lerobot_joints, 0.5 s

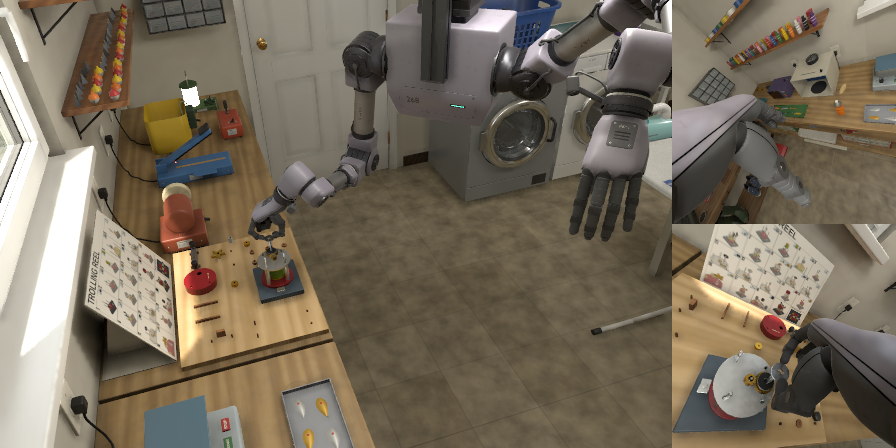R joints -9 6 115 -28 -90 63, 374 -392 170, 1 -1 -100, 42 -91 1, 12, tips 15 26 109, 22 62 110, 5 44 63, -12 42 56, -28 40 51. L joints -23 142 75 -27 43 166, 592 425 635, 0 0 -100, -100 0 0, 96, tips 15 12 123, 26 -105 124, 5 -106 125, -16 -106 122, -40 -102 103. Torso joints 754. Base. Camera 1357 447 1127, -69 -42 -59, -48 88 -7
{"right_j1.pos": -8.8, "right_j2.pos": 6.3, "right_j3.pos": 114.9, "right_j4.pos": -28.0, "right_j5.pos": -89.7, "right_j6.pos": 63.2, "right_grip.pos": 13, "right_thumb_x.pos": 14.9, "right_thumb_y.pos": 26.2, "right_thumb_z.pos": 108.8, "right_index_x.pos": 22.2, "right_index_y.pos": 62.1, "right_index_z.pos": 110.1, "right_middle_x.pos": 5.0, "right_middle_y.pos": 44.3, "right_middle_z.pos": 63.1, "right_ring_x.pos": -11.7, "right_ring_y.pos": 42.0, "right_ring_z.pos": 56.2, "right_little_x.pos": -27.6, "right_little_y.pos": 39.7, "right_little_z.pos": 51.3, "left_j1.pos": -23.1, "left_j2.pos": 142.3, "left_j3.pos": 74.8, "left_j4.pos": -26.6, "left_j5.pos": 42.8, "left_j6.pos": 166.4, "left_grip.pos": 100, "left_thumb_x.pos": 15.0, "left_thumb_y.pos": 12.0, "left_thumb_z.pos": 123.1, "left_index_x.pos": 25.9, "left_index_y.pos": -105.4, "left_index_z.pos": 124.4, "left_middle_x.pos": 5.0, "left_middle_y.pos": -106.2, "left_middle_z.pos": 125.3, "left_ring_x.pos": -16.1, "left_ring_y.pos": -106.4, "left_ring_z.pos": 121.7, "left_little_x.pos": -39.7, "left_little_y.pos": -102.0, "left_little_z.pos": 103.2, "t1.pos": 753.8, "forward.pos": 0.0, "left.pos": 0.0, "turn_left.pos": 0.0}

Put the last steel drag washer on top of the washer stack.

{"right_j1.pos": -9.0, "right_j2.pos": 6.2, "right_j3.pos": 114.4, "right_j4.pos": -28.0, "right_j5.pos": -89.1, "right_j6.pos": 63.6, "right_grip.pos": 0, "right_thumb_x.pos": 16.2, "right_thumb_y.pos": 33.6, "right_thumb_z.pos": 106.1, "right_index_x.pos": 21.7, "right_index_y.pos": 54.8, "right_index_z.pos": 106.4, "right_middle_x.pos": 5.0, "right_middle_y.pos": 44.4, "right_middle_z.pos": 63.1, "right_ring_x.pos": -11.5, "right_ring_y.pos": 41.6, "right_ring_z.pos": 56.4, "right_little_x.pos": -27.4, "right_little_y.pos": 39.8, "right_little_z.pos": 51.2, "left_j1.pos": -23.1, "left_j2.pos": 142.3, "left_j3.pos": 74.8, "left_j4.pos": -26.6, "left_j5.pos": 42.8, "left_j6.pos": 166.4, "left_grip.pos": 100, "left_thumb_x.pos": 15.0, "left_thumb_y.pos": 11.9, "left_thumb_z.pos": 123.1, "left_index_x.pos": 25.9, "left_index_y.pos": -105.4, "left_index_z.pos": 124.4, "left_middle_x.pos": 5.0, "left_middle_y.pos": -106.2, "left_middle_z.pos": 125.3, "left_ring_x.pos": -16.1, "left_ring_y.pos": -106.3, "left_ring_z.pos": 121.7, "left_little_x.pos": -39.7, "left_little_y.pos": -102.0, "left_little_z.pos": 103.2, "t1.pos": 753.8, "forward.pos": 0.1, "left.pos": 0.1, "turn_left.pos": 0.0}
